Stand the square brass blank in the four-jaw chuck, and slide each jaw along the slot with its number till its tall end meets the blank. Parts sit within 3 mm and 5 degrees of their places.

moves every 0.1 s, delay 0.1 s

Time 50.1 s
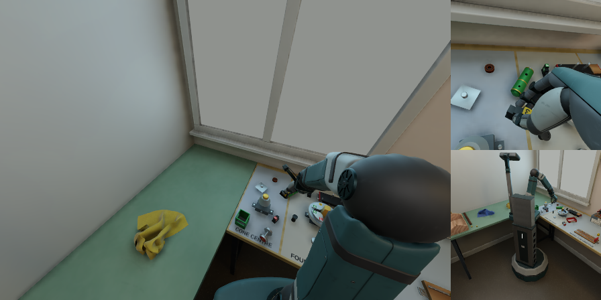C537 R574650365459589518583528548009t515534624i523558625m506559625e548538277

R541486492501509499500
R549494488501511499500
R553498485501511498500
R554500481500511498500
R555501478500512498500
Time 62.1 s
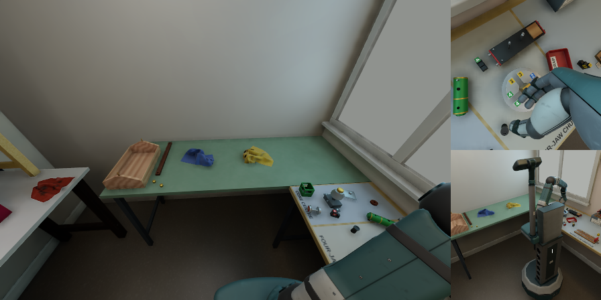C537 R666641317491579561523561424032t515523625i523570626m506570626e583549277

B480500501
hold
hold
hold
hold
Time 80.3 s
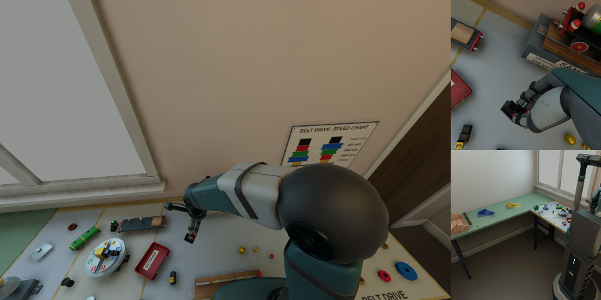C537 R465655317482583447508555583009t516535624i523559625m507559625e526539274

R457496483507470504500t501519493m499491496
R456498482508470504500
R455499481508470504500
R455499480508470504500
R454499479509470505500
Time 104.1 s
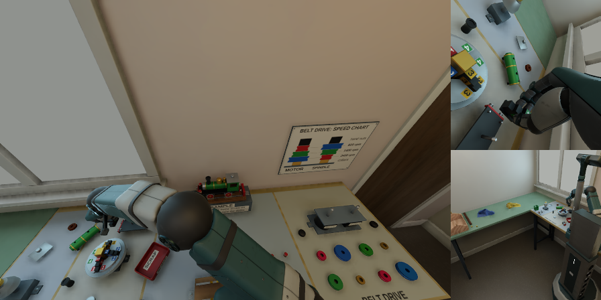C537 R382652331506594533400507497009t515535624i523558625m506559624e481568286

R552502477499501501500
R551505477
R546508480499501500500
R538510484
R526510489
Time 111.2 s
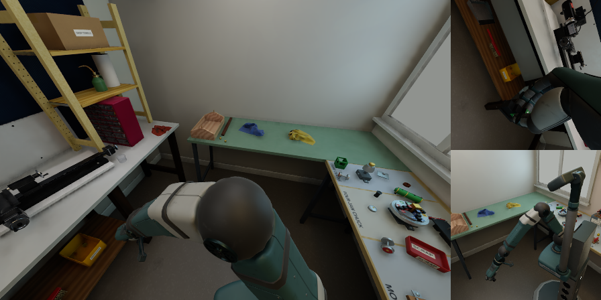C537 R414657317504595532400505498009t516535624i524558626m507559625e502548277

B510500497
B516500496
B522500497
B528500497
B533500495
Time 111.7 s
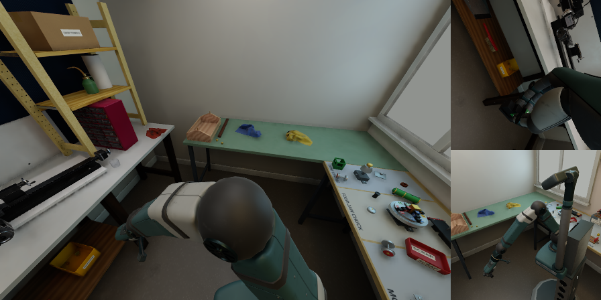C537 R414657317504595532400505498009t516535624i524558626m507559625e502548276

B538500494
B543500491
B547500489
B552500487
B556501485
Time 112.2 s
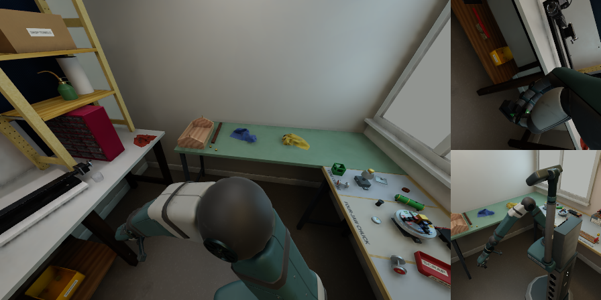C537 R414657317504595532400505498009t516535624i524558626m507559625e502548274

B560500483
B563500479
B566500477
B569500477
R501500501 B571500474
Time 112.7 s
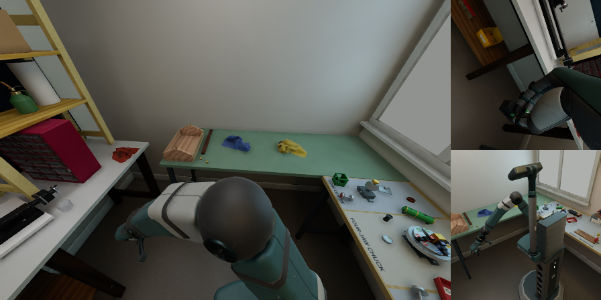C537 R414657317504595532400505498009t516535624i524558626m507559625e502548277

B573499473
B575499471
R500499501 B576499472
B576499473
B576499472
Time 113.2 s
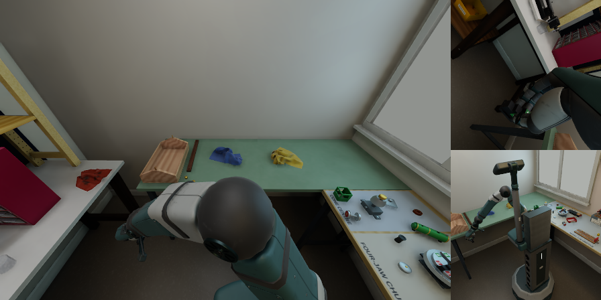C537 R414657317504595532400505498009t516535624i524558626m507559625e502548273

B576498472
B575498472
Rt501517494 B574498474
B572499475
B570499476
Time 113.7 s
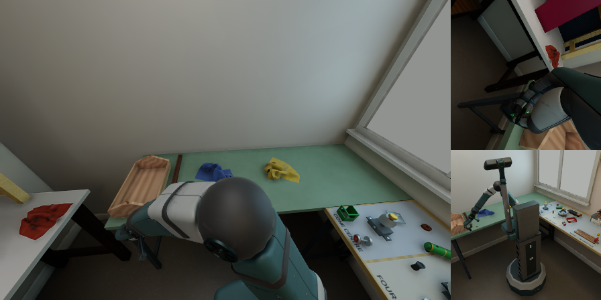C537 R414657317504595532400505498009t515535624i524558626m507559625e502548273

B567498476
B564498476
B561499479
B558499482
B553499481
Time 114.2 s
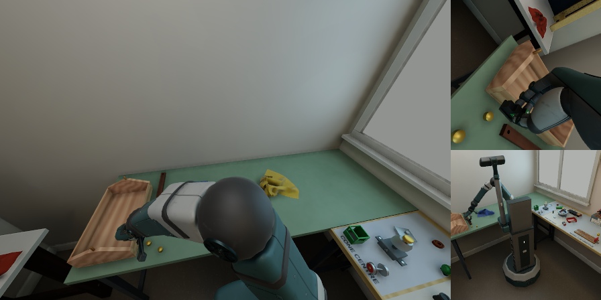C538 R414657317504595532400505498009t515535624i524558626m507559625e502548274

B549499482
B545499485
R500500499 B540499487
B535499488
B529500491
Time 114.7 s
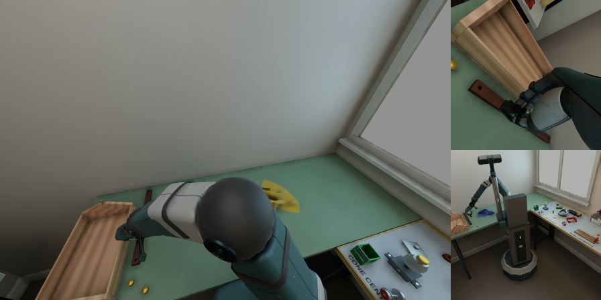C538 R414657317504595532400505498009t515535624i524558626m507559625e502548275

B523500493
B518500494
B513500494
hold
hold
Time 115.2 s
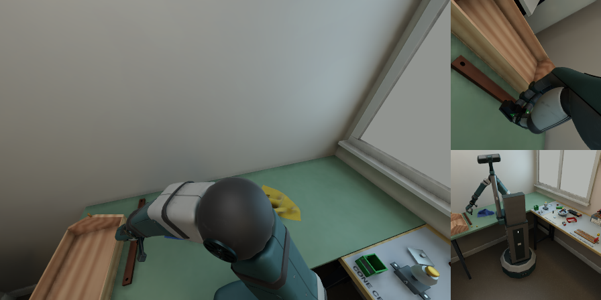C538 R414657317504595532400505498009t515535624i524558626m507559625e502548276

hold
hold
hold
hold
hold
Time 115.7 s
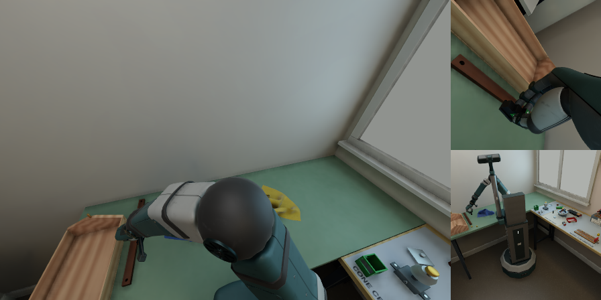C538 R414657317504595532400505498009t515535624i524558626m507559625e502548277

R506497497
R514495494
R526489489
R537486484
R545482480
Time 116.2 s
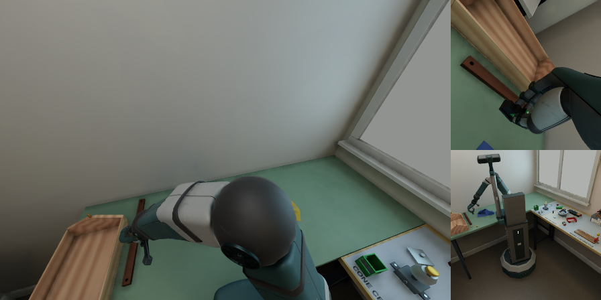C538 R422654313504595532400505498009t515535624i524558626m507559625e508545275

R549481478
R551481477
R551481478
R550481483500501499500
R548483490500503499500
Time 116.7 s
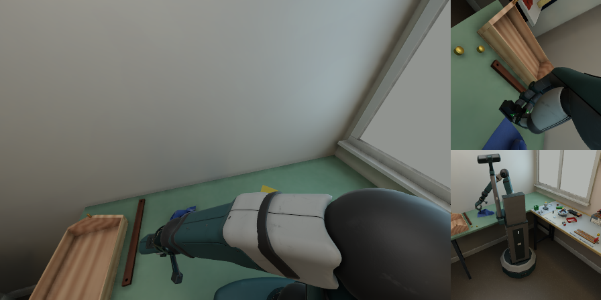C537 R447645302504594533400504498009t515535624i524558626m507559625e534537263

R542488506499507499500
R536492523499512499500
R532496539499516499500
R530498549500518500500
R533499553500519500500
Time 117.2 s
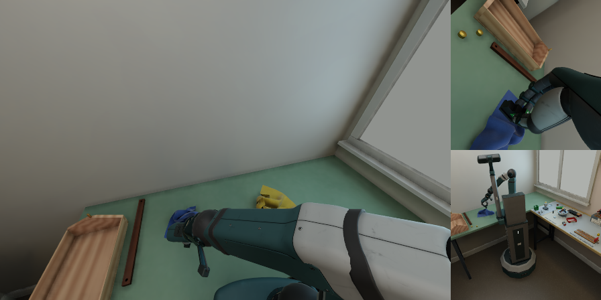C537 R467640311510595530402505517009t515535624i524558626m507559625e552537254

R536499552500520500500
R540499550500519500500
R544500547501519500500
R548500544501519500500
R550499541500519500500
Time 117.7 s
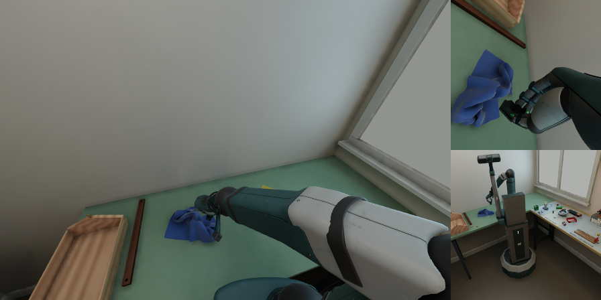C537 R484640332518595525412504546009t515535624i524558626m507559625e547537253

R552499538500519500500
R555499535500519500500
R557499530500519499500
R559499526501518499500
R561500523501518500500
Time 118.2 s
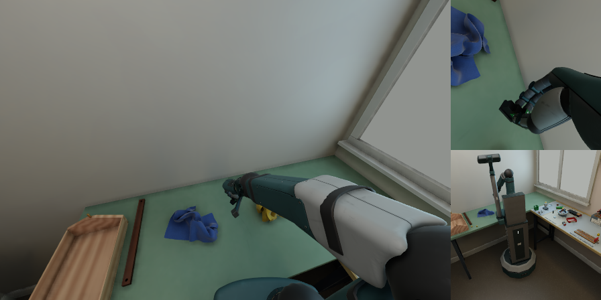C537 R512640351525595516435504575009t515535624i524558626m507559625e544537254

R562500519500519500500
R563499515500519500500
R564499511501518499500
R565500506501518499500
R565500502500518499500
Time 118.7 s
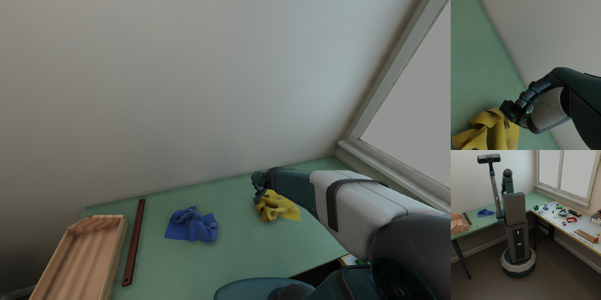C537 R539640358528596509459503591009t515535624i524558626m507559625e542537257

R565499499500518500500
R564499495500518500500
R564500490500518500500
R563500486500518499500
R562500482500518499500
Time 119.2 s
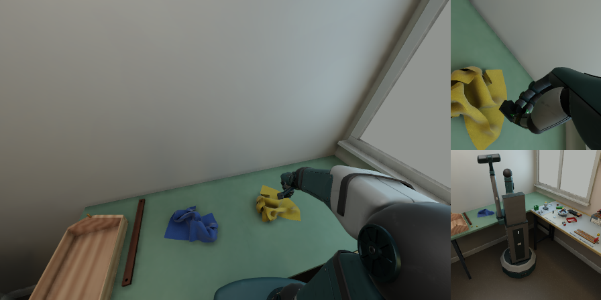C537 R573640356529596499494503600009t515535624i524558626m507559625e541537259

R561499479500518499500
R560499475500518499500
R558500472500517499500
R556500468500517499500
R554500465500517499500
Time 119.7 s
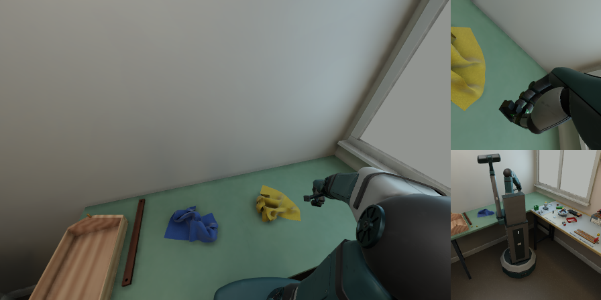C537 R599640345527596491522503598009t515535624i524558626m507559625e543537261

R552500461500517500500
R550500458500517500500
R547499455500517500500
R544499453500517499500
R541500450500517499500
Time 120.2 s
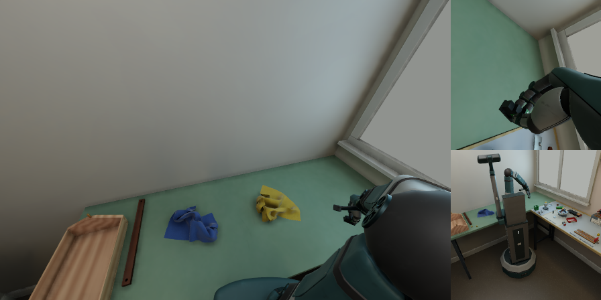C537 R625640324522596483553503585009t515535624i524558626m507559625e545537263

R538500448500517500500
R535500446500517500500
R532500444500517500500
R528500442499516499500
R525499440499516499500
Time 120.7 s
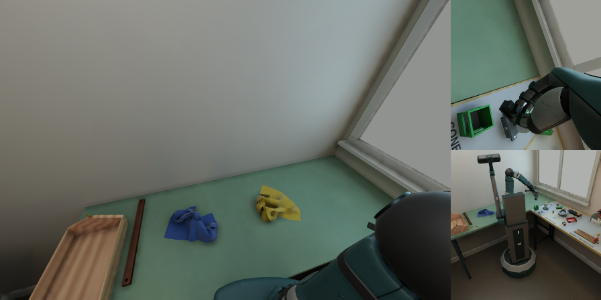C537 R641641301516596479574503568009t515535624i524558626m507559625e548537262

R521499439500516500500
R518500439500517500500
R515501437500516500500
R513501438499516500500
R517503445499513500500
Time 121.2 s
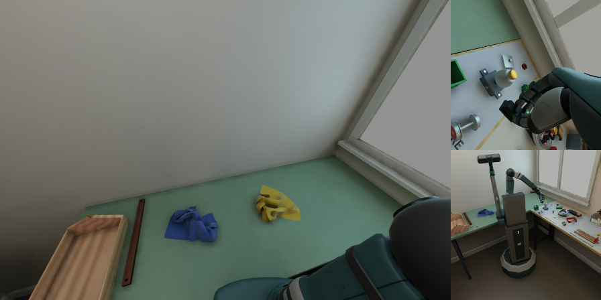C537 R650641271509596475590502544009t515535624i524558626m507559625e550537261

R524508455499511499500
R536515468499507499500
R545520480499504500500
R551523488
R554524492t500517494i497489495
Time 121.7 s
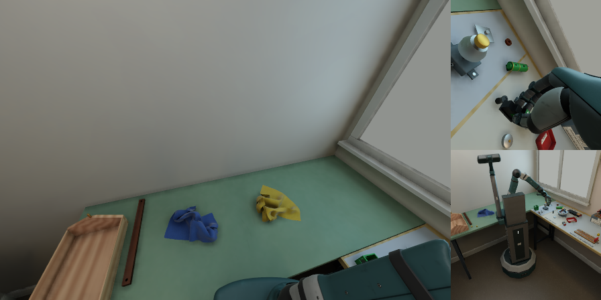C537 R668648252505596474596503528009t515535624i524558626m507559625e566540258

R555524494
R555524495500500499500
R551523496
R545521497
R533515498
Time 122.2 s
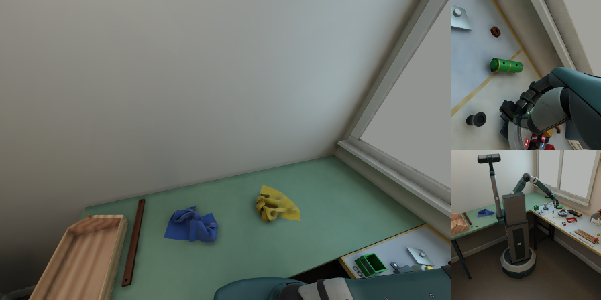C537 R695660249504596474596503528009t514535624i523558625m507559625e593554256

R521509499
R510504499
hold
hold
hold
R500501499500500499500
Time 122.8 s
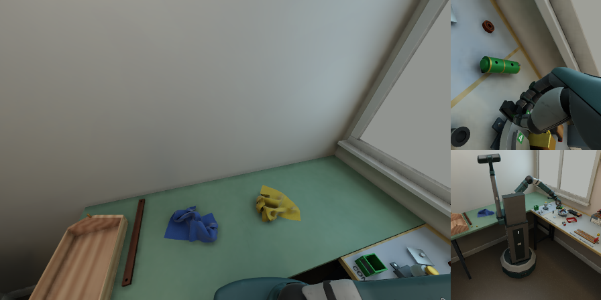C537 R703664249505596474596503528009t514535624i523558625m507559625e601561256

R500502497499500498500
R499503494499500498500
R499503493499500498500
R499503493
R500501494500501499500t503517494i499490497
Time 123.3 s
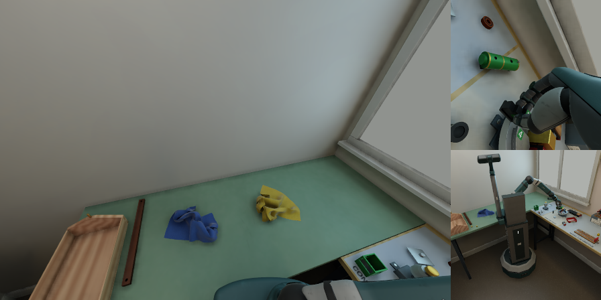C537 R703665246508596472596500528009t514535624i523558625m507559625e601561255

R501501494
R502501494
R502501495499500500500
hold
R500501499
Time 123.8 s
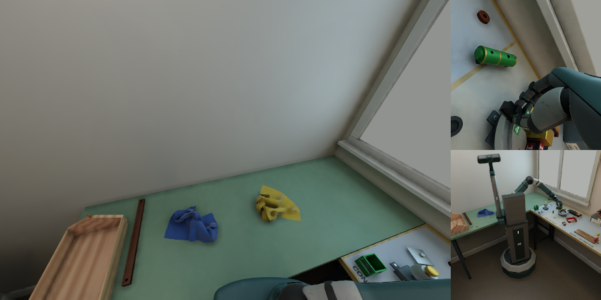C537 R703665243508596472596500527009t515535624i524558625m507559625e602561254

hold
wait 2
R501501497500501500500
R502501494501502500500
R504501490501503500500
R505501487500503500500
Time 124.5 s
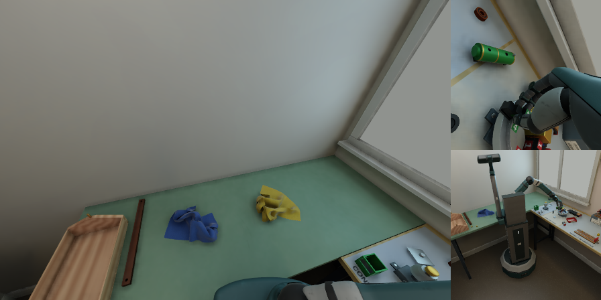C537 R704665242508596472597499525009t515535624i524558625m507559625e602562253

R504501487500502500500
R503501489500502500500
R503501492
R503501494
R502501496
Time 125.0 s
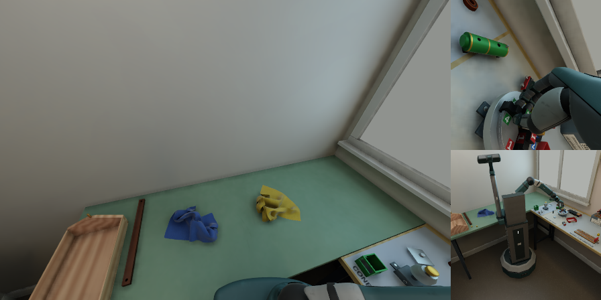C537 R706665236507596472598499522009t515534624i524557625m507559625e603563251

R501501497
hold
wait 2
R500501500500500500500t501509497i499495498m500496498
Rt500499500i500499500m500499500
Rt500498500i500502500m500502500
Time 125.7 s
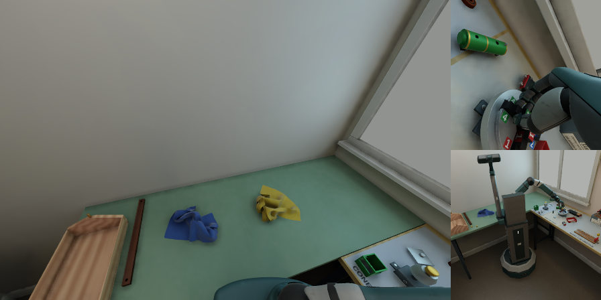C537 R706665235507596472598500522009t515534624i524558625m507559625e603564251

Rt500496500i500504500m500504500
R500501500t500494500i500509500m500507500
Rt501494500m500506500
Rt501497500i500505500
hold
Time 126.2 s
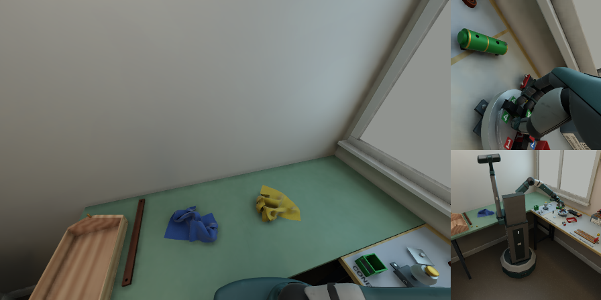C537 R706665235507596472598500522024t515527624i524566626m507566625e603564251

Rt500501500
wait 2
R498500505500499500500
R496500511500498500500
R495500519500497500500
R493500523500496500500
R491501520500497500500
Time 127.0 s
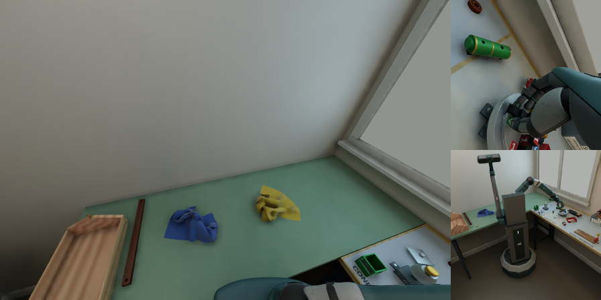C537 R705665238507596472597500523024t515527624i524567625m507567625e603563252

R489502514500498500500
R488505506
R489505498500501500500
R493504494
R498502493500501500500
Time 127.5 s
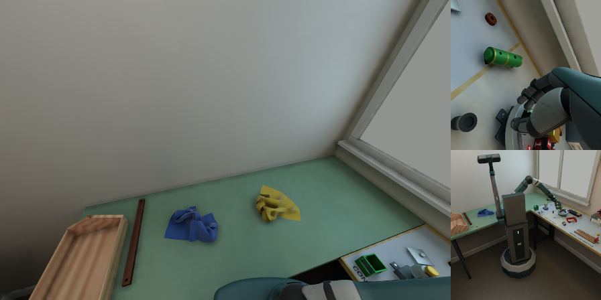C538 R699667245508596472596499527024t515527624i524567625m507567625e600560254

R501501495500501500500
R501500497
hold
hold
hold
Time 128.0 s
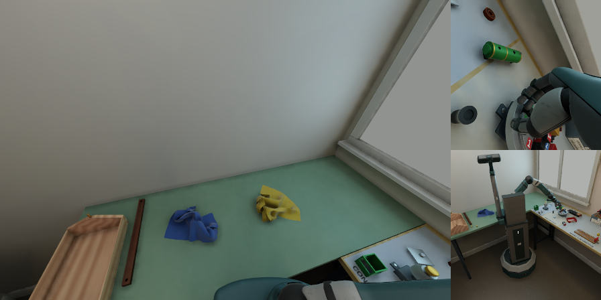C537 R699668243508596472597499526024t515527624i524567625m507567625e600560254

R500497500
R500492501
R500486501m499499501
R501480499t500494500i500506500m500506500
R504474493500501500500t500484500i500515500m500515500
R508471485500502500500
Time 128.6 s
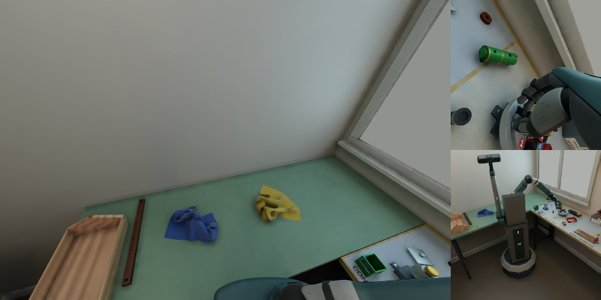C537 R699664243508596472597499526024t515527624i524567625m506567625e598558254

R513471476500504500500t500490500
R516471470500505500500
R516474470500505500500
R514478473500504500500
R510484480500503500500
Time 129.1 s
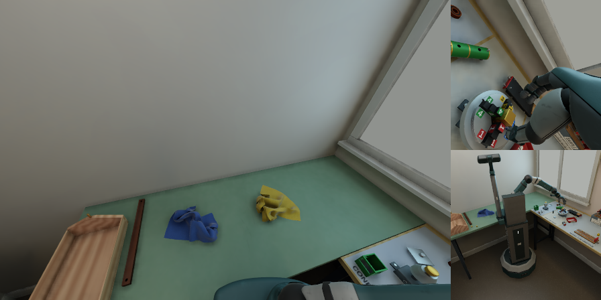C537 R706647231506596472598499519055t515512624i524581625m507582625e596557250

R506491487
R503496494
hold
R500499499
hold
